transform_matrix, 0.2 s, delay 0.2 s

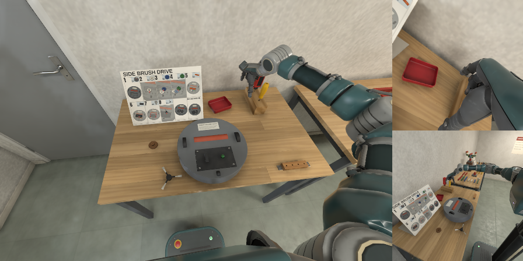R 681 -332 1032, 4 0 -100, 100 0 4, 71, tips 15 -12 123, 15 105 124, 6 43 74, -10 40 66, -21 39 60. Base. Camera 126 -15 1490, 58 -8 -81, -14 -99 0
matrix: 0.001 0.999 0.038 0.681 1.000 -0.001 -0.001 -0.332 -0.001 0.038 -0.999 1.032; gripper: 0.071; thumb: 0.015 -0.012 0.123; index: 0.015 0.105 0.124; middle: 0.006 0.043 0.074; ring: -0.010 0.040 0.066; little: -0.021 0.039 0.060
base: 0.000 0.000 0.000

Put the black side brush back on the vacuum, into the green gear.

matrix: -0.017 0.999 0.036 0.678 1.000 0.017 0.002 -0.326 0.001 0.036 -0.999 1.028; gripper: 0.066; thumb: 0.016 -0.008 0.124; index: 0.015 0.095 0.126; middle: 0.006 0.043 0.075; ring: -0.010 0.040 0.067; little: -0.021 0.038 0.061
